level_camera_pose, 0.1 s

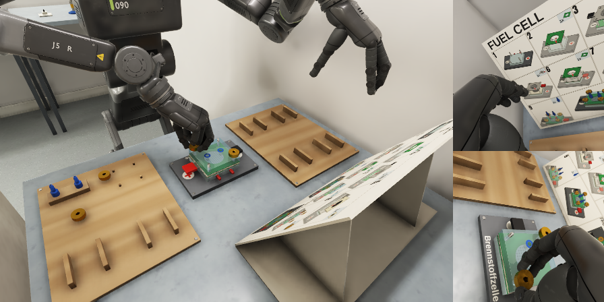R -68 385 487, 0 100 0, 100 0 -7, 17, tips 14 30 124, 24 61 126, 6 62 126, -10 41 57, -22 41 51. L 242 211 489, -1 100 0, -80 0 59, 96, tips 15 12 123, 21 -106 124, 4 -106 125, -13 -107 122, -28 -105 102. Base. Camera 446, 2 64 77, 100 -3 0
R483596372500600500600500493017t500500500i500500500m500500500r500500500l500500500 L560553372499600500420500559096t500500500i500500500m500500500r500500500l500500500 B500500500

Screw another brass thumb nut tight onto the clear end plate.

R483596372500600501590500457002t504516495i498491497m500491497l500501499 Lr500501500
